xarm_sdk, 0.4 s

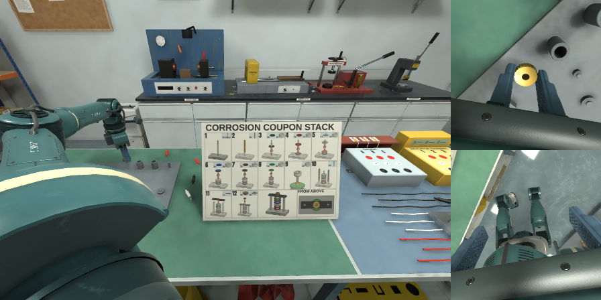R 335 -110 449, 0 0 -100, 0 -100 0, 110. L 245 766 62, -1 0 -100, -18 -98 1, 29. Base. Head 44 34. Camera 93 62 501, 60 57 -56, 69 -72 0
right.set_servo_cartesian([335.0, -110.2, 449.3, 180.0, 0.0, 0.0])
right.set_gripper_position(850)
left.set_servo_cartesian([244.9, 766.1, 61.5, 179.7, 0.8, -10.2])
left.set_gripper_position(223)
base.move(0.0, 0.0, 0.0)
head.move(43.9, 34.1)

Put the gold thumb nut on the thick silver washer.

right.set_servo_cartesian([335.0, -110.5, 449.4, 180.0, 0.0, 0.0])
left.set_servo_cartesian([258.1, 721.4, 140.8, 179.5, 1.0, -3.2])
left.set_gripper_position(155)
